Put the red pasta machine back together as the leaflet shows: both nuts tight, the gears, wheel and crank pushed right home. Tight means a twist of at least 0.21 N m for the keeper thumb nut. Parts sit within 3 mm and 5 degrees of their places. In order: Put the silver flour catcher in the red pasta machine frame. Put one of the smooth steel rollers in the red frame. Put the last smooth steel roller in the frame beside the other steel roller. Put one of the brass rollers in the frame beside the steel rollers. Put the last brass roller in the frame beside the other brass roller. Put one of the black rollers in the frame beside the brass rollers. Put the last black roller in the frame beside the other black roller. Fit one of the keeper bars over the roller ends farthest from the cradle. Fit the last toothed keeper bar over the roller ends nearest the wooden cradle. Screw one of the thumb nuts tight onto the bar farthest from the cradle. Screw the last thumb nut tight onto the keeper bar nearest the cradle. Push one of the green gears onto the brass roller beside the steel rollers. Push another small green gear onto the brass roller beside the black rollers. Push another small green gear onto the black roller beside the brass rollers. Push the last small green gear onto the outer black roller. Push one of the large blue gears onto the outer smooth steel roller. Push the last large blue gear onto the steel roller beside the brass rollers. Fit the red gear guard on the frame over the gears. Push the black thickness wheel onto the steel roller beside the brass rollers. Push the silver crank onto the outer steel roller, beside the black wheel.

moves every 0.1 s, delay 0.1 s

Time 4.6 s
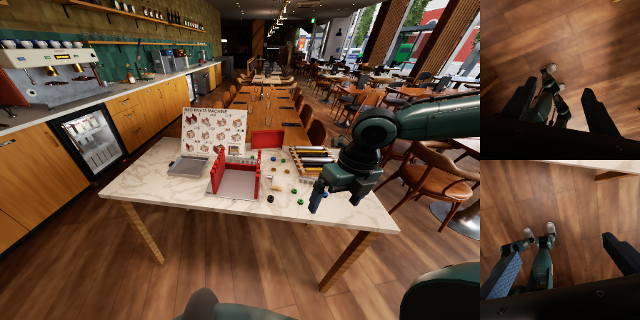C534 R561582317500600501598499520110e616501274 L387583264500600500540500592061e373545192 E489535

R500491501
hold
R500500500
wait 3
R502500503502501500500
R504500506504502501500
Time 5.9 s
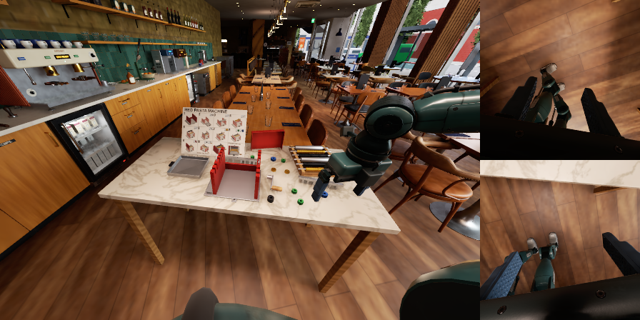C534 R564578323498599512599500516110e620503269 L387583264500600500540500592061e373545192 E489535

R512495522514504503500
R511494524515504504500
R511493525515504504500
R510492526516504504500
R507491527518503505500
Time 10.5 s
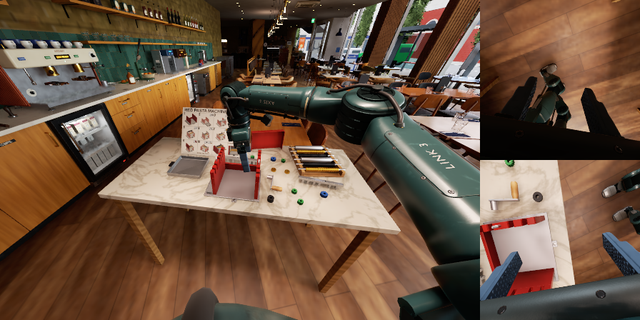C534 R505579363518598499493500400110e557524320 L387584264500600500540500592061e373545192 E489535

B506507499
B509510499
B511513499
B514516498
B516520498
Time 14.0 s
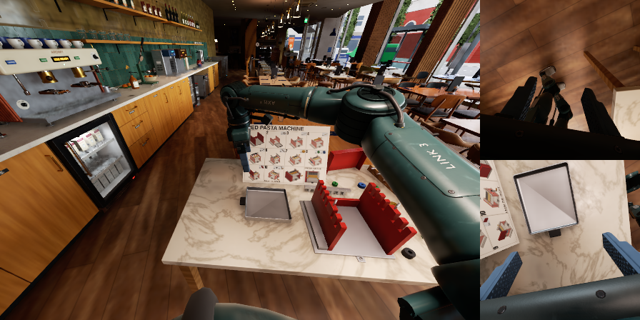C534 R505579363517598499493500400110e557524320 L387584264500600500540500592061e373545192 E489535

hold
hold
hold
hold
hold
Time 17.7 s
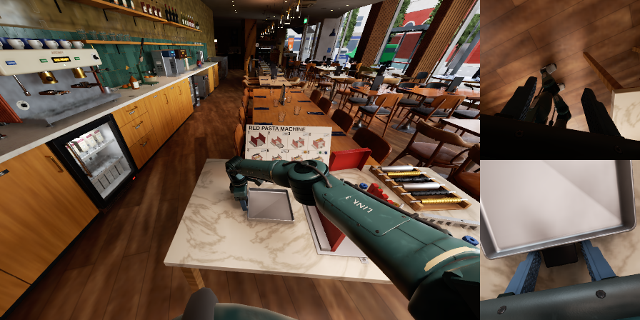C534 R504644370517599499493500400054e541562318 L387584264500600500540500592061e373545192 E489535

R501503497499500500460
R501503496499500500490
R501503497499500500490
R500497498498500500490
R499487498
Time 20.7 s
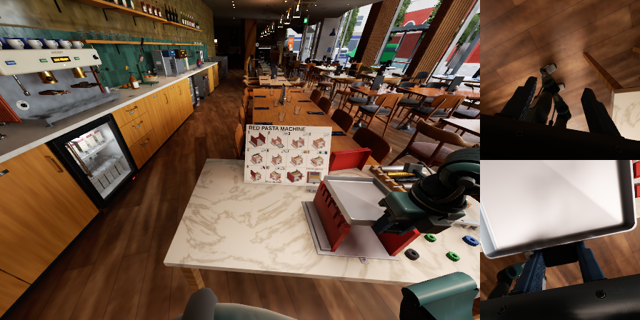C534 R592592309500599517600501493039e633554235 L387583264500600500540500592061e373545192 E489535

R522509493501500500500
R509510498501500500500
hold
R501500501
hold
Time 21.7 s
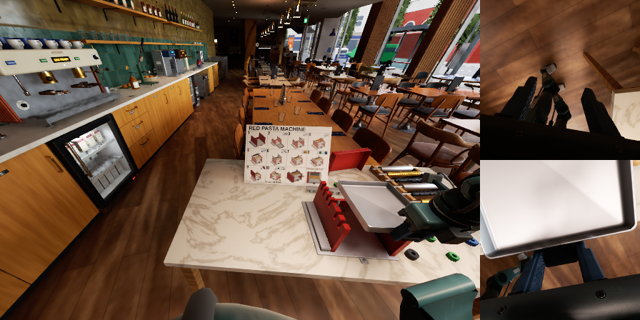C534 R605599309502598520600499493039e631556228 L387584264500600500540500592061e373545192 E489535

R496521513501500500500
R498523507e501500505
R500528502e500501501
R500533501e501497502
R501537501e502489509
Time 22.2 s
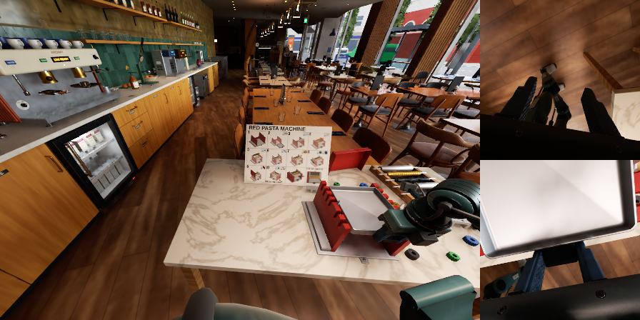C534 R604610314501598520600500494039e632554233 L387583264500600500540500592061e373545192 E489535

R502540502e504480517
R502541502501500499500e504479525
R501540502e502485530
R501533504e501490528
R502526505502500500500e499495524
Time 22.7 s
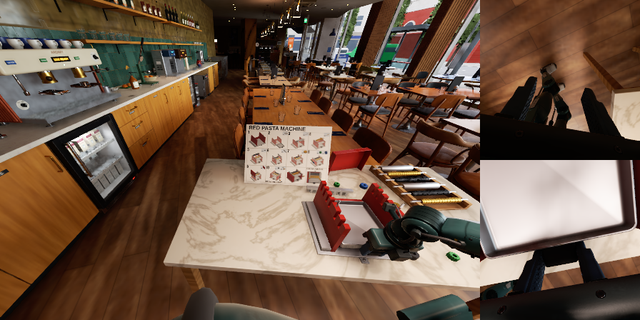C534 R604635315501598519600500494039e634545244 L387583264500600500540500592061e373545192 E489535

R502516507e499498518
R502508507
R501503504
hold
R501500503
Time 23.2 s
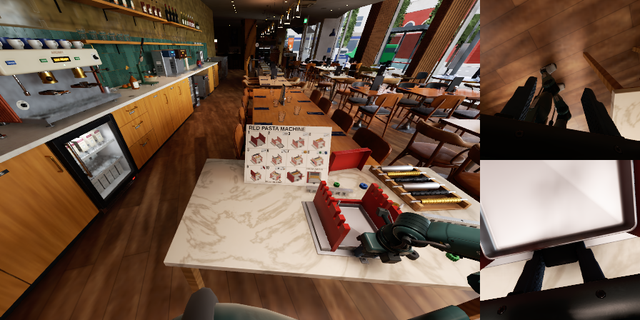C534 R604641318500598521600501494039e634544253 L387584264500600500540500592061e373545192 E489535

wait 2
R499498501
R497497499
R496499500
R498501501
R500501502
hold
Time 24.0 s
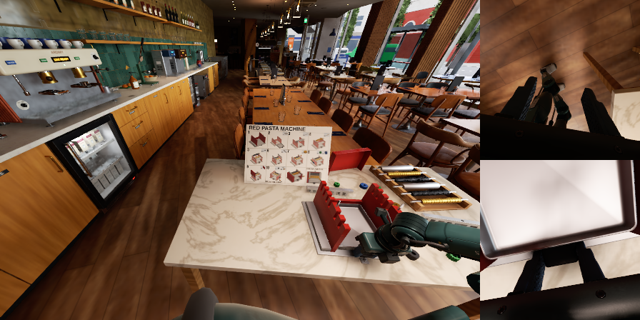C534 R603641317501598521600501494039e634544253 L387583264500600500540500592061e373545192 E489535

R500500501
hold
R500500500501500500500
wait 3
R500500500500500499515
hold
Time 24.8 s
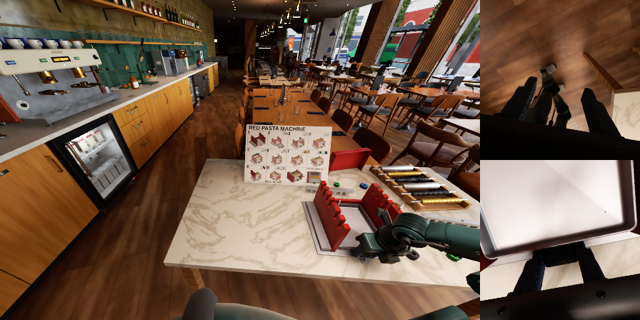C534 R602641317500598521600502494039e634544253 L387583264500600500540500592061e373545192 E489535

hold
R500500500500500500500
R500499500
R500491499499500500500
R500481498499501499500
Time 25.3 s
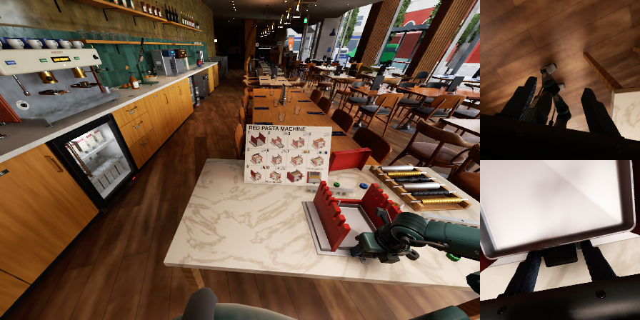C534 R602641318500598521600501494054e634544253 L387583264500600500540500592061e373545192 E489535

R499473496500505500500
R498470494500510502500
R496475490500523505500
R495483487500536507497e499503479
R498489487500544508500e499505479
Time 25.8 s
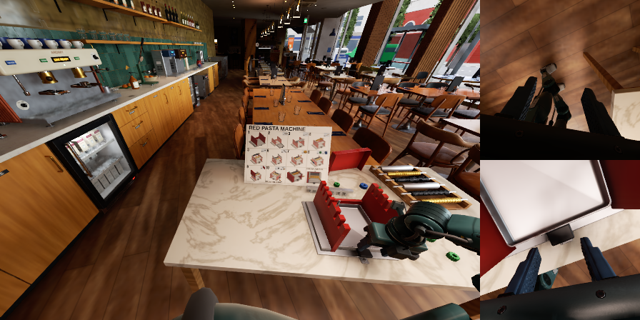C534 R602627314501598520595506469054e634543243 L387583264500600500540500592061e373545192 E489535

R503491487499546509500e498505480
R509493488499547509500e497505480
R514494490499547508497e497505480
R516495491499547508500e496506482
R517495491499546508500e496505480
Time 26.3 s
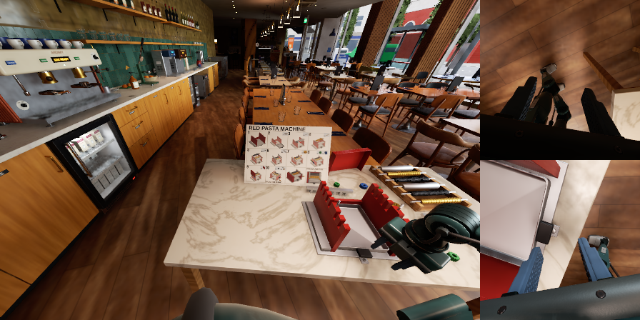C534 R605623308499598518544516412048e633546232 L387584264500600500540500592061e373545192 E489535

R517495491499546508500e495506482
R517496491498547508497e495507485
R517496493498547507500e496506486
R517496492498546507500e495507487
R517495493498546506500e496505490
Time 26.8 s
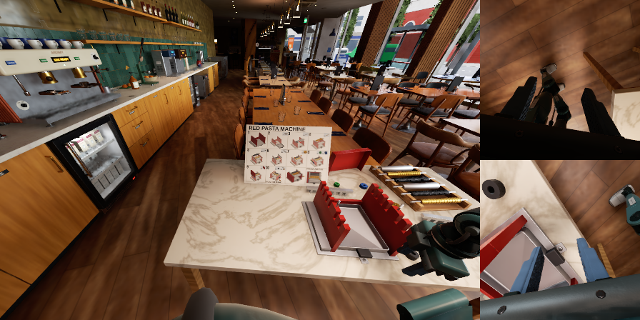C534 R615621303497599516458513410045e631549223 L387584264500600500540500592061e373545192 E489535

R518497494497547506500e497505492
R519498495497547506500e497507494
R519498496497547506497e498504495
R520499496497547506500e498505496
R520499497497547505500e498506497
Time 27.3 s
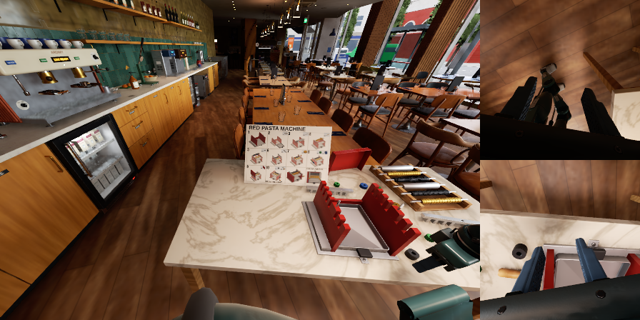C534 R625619300496599514403499475042e629552218 L387583264500600500540500592061e373545192 E489535

R520499497497547505500e499504500
R519500496496546506500e500502501
R518499497497543506500e499504499
R516499498497539504500e500504502
R513499498497531503500e500503501
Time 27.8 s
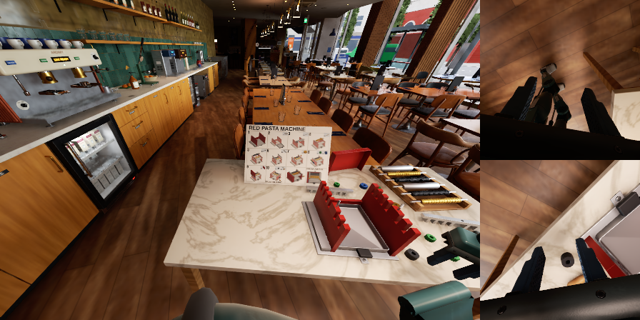C534 R635618299493599512418487557042e628554218 L387584264500600500540500592061e373545192 E489535

R509499499498521502500
R505500499499511501500
hold
R500500500
R500500500500500500500
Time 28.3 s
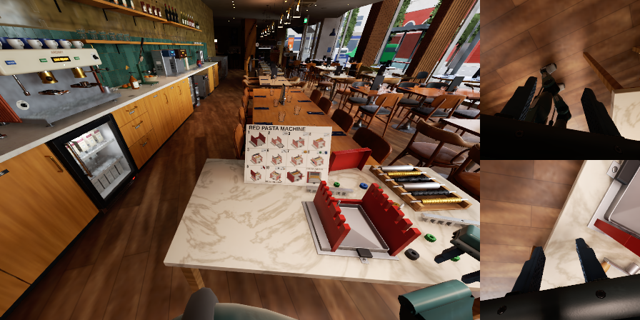C534 R640618298493599512443486581042e628555218 L387583264500600500540500592061e373545192 E489535

hold
R500500500 B499499501
B499497502
B498495504
B496492506
B494490508
B493488509
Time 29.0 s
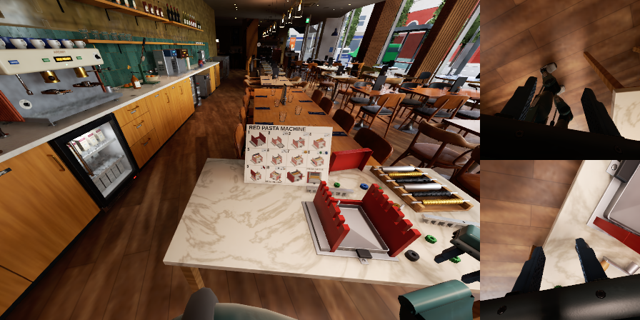C534 R640618298493599512443486581042e629555218 L387583264500600500540500592061e373545192 E489535

B493485511
B492483513
B491481515
B489479516
B488476518
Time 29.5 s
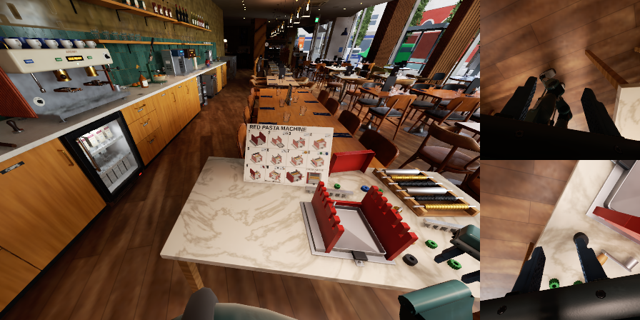C534 R640618298493599512443486581042e628555218 L387583264500600500540500592061e373545192 E489535

B488474520
B487473521
B486471522
B485469523
B484468525
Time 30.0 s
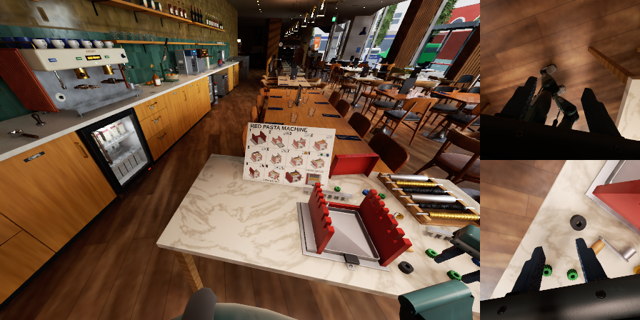C534 R640618298493599512443486581042e629555218 L387583264500600500540500592061e373545192 E489535

B484467526
B483465527
B483463527
B482462528
B482462529
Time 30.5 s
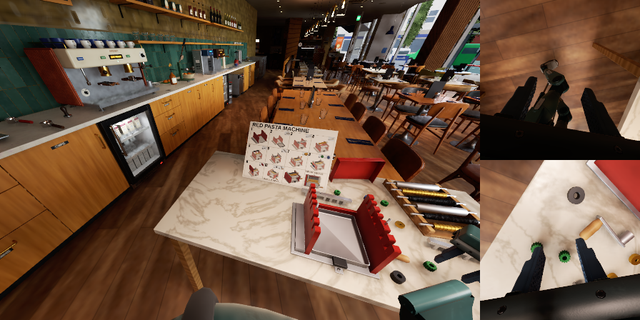C534 R640618298493599512443486581042e629555218 L387584264500600500540500592061e373545192 E489535

B481461530
B481460531
B481459531
B481459531
B480459531
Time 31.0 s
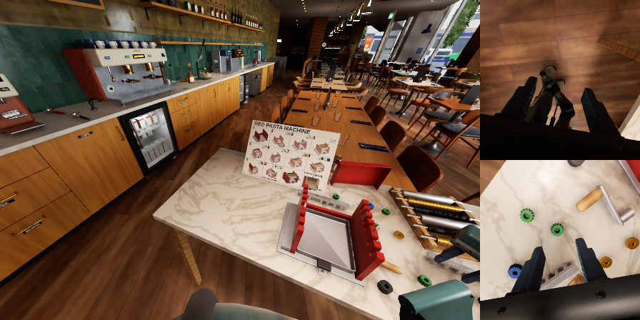C534 R640618298493599512443486581042e631555219 L387583264500600500540500592061e376545190 E489535

B480459531
B480459531
B481460531
B481460531
B481460531
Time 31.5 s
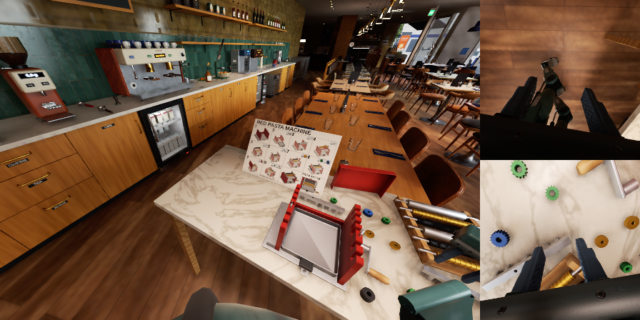C534 R640618298493599512443486581042e631555219 L387583264500600500540500592061e375545190 E489535

B481460530
B482461529
B482463529
B482464528
B483465527
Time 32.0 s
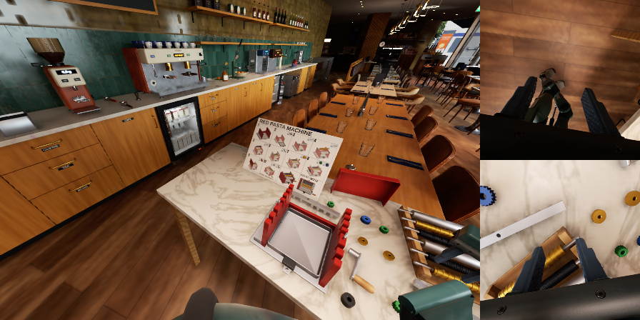C534 R640618298493599512443486581042e628555218 L387583264500600500540500592061e373545192 E489535

B484466526
B484467525
B485469524
B486471522
B487472521
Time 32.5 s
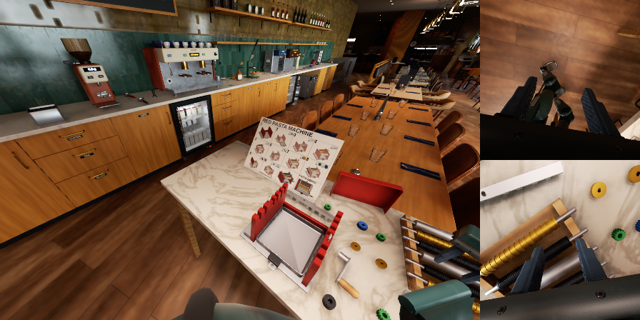C534 R640618298493599512443486581042e628555218 L387583264500600500540500592061e373545192 E489535

B487474520
B488476518
B489479516
B490481515
B491483514
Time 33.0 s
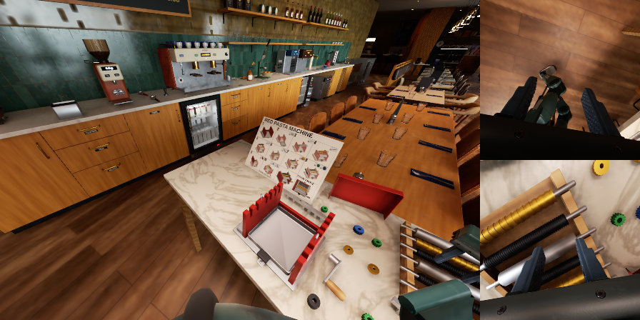C534 R640618298493599512443486581042e629555219 L387583264500600500540500592061e374545191 E489535

B493484512
B494487510
B495489508
B496492506
B497494505
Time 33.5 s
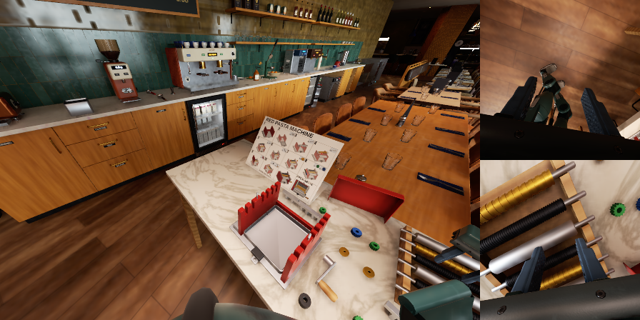C534 R640618298493599512443486581042e628555218 L387583264500600500540500592061e373545192 E489535

B498497503
hold
hold
hold
hold
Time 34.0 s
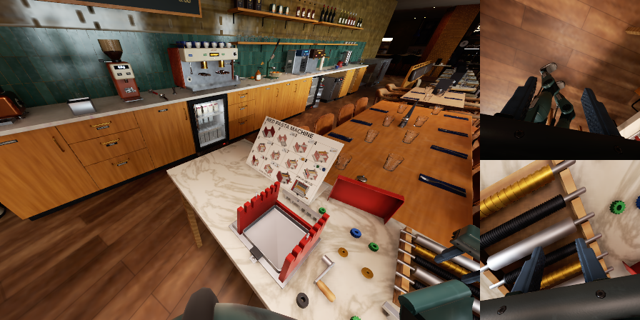C534 R640618298493599512443486581042e628555218 L387583264500600500540500592061e373545192 E489535

hold
E488503
E462509
E428517
E398525
E380529
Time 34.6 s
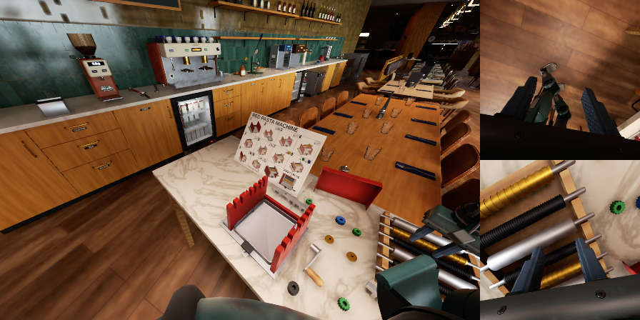C536 R630617316491599511433486573042e629554235 L384583249500600500528500596061e378544176 E481537

E379530
E396525
E428518
hold
hold
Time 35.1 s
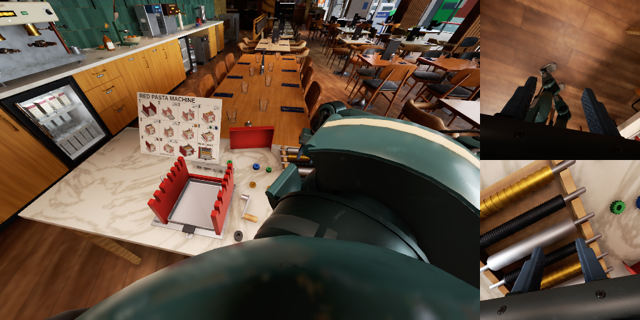C544 R561614373487599504404486525042e604551305 L391580183500600500471500596061e427541119 E448545

hold
hold
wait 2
R500500500500501500500
R503501500499507500500
R507501500498514500500
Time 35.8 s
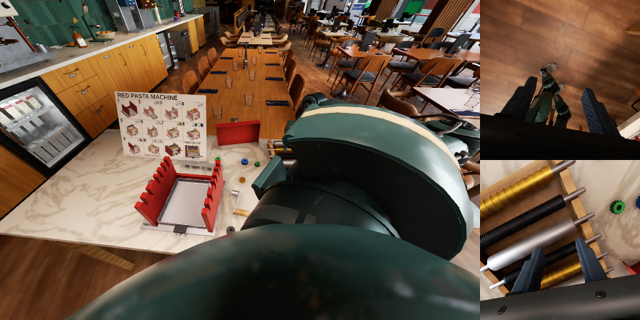C545 R553614376487599503403486520042e600551311 L394580177500600500466500594061e433541115 E445546

R511502501497523500500e501503496
R513502501495531500500e501504496
R516503501494538500500e501503496
R517503502494541500500e501503496
R518504502494542500500e501503496
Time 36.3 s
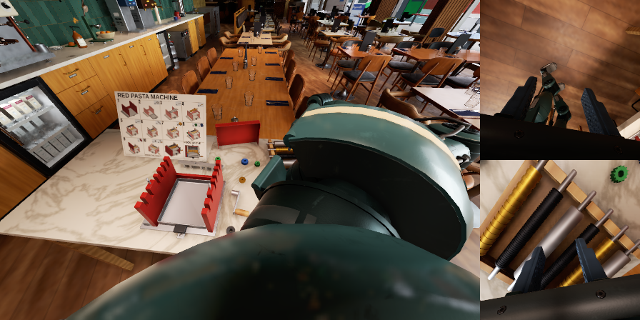C545 R559615377487599502423489563042e601552309 L394580177500600500466500594061e433541115 E445546

R518504501494541500500e501503496
R516503501495537499500e501502496
R513502501495532499500e500503498
R510502501496524499500
R507501500498516500500
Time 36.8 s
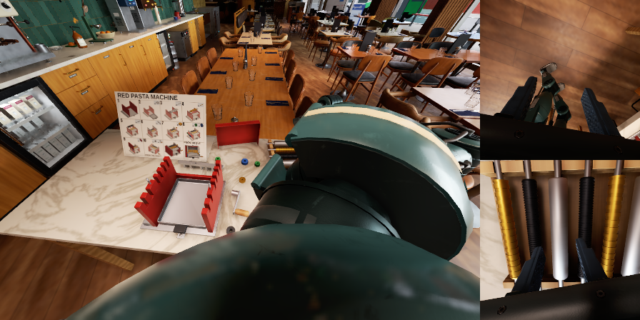C545 R568617378486599500484498599042e601554307 L394580177500600500466500594061e433541115 E445546

R503500500499508500500
R501500500
hold
hold
R498508500501499500500
